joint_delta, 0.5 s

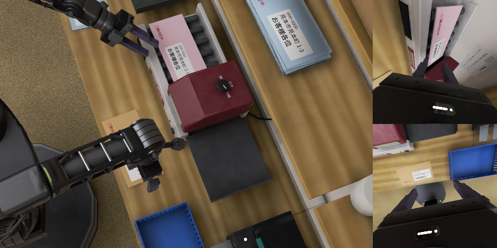R joints -86 14 -82 105 -6 75 6, 434 -198 1067, 0 0 -100, 0 -100 0, 110. L joints 76 54 77 117 111 -16 -81, 614 170 952, 66 -56 -51, 59 -3 81, 43. Torso joints 532. Camera 297 -461 2302, 22 25 -94, 90 -41 10

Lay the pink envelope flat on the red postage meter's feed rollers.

R502501501499501500499500 L625456666578575435500567
